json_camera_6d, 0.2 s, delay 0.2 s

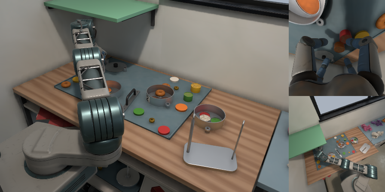R -259 -154 1272, -1 55 84, -70 -60 39, 78, tips 0 -49 157, 49 0 157, 0 48 158, -48 0 158. Base. Camera 667, 2 -84 -55
{"arm": {"position": [-0.259, -0.154, 1.272], "rotation": [-0.714, 0.584, -0.385, -0.700, -0.600, 0.387], "gripper": 0.078, "thumb": [0.000, -0.049, 0.157], "index": [0.049, 0.000, 0.157], "middle": [0.000, 0.048, 0.158], "ring": [-0.048, 0.000, 0.158]}, "base": [0.000, 0.000, 0.000]}

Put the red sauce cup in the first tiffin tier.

{"arm": {"position": [-0.291, -0.151, 1.292], "rotation": [-0.709, 0.571, -0.413, -0.705, -0.592, 0.391], "gripper": 0.078, "thumb": [0.000, -0.049, 0.157], "index": [0.049, 0.000, 0.157], "middle": [0.000, 0.048, 0.158], "ring": [-0.048, 0.000, 0.157]}, "base": [0.000, 0.000, 0.000]}
